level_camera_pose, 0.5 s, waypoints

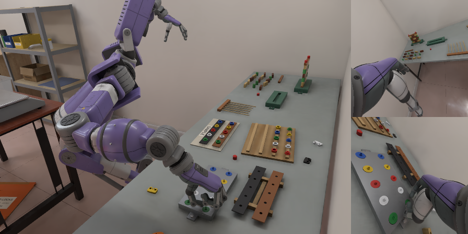R 52 520 513, -2 99 -17, 99 0 -11, 5, tips 18 32 106, 18 62 108, 6 44 74, -10 40 66. L -15 232 1539, 0 100 0, -99 0 -13, 96, tips 15 12 123, 21 -106 124, 4 -106 125, -13 -107 122. Camera 541, -3 43 90, 100 6 0
R513630378498599483599500489005t500500500i500500500m500500500r500500500 L496558635500600500401500487096t500500500i500500500m500500500r500500500

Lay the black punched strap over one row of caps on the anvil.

R513619376500600500599500489006m500500501
